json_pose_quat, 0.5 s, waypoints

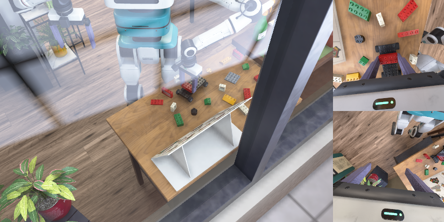R 377 -228 372, 0 0 -100, 0 100 0, 128. L 319 244 55, 0 0 -100, -59 -81 0, 63. Base. Camera 1321 274 1215, -59 -9 -81, -8 100 -5
{"right": {"position": [0.377, -0.228, 0.372], "rotation": [0.000, 0.000, 1.000, 0.000], "gripper": 0.128}, "left": {"position": [0.319, 0.244, 0.055], "rotation": [0.002, -0.951, 0.309, -0.001], "gripper": 0.063}, "base": [0.000, 0.000, 0.000]}

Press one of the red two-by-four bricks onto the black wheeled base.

{"left": {"position": [0.318, 0.243, 0.047], "gripper": 0.053}}
